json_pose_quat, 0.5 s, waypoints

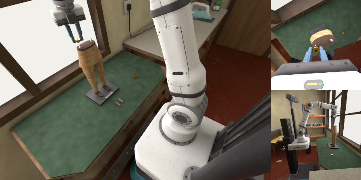R 589 20 1164, 1 0 -100, -31 -95 -1, 25. Base. Camera 48 319 1443, 40 -53 -75, -81 -58 -2
{"arm": {"position": [0.589, 0.020, 1.164], "rotation": [0.002, -0.988, 0.158, -0.002], "gripper": 0.025}, "base": [0.000, 0.000, 0.000]}

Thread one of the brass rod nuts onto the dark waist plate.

{"arm": {"position": [0.589, 0.021, 1.144], "rotation": [0.002, -0.986, 0.166, -0.002], "gripper": 0.018}}
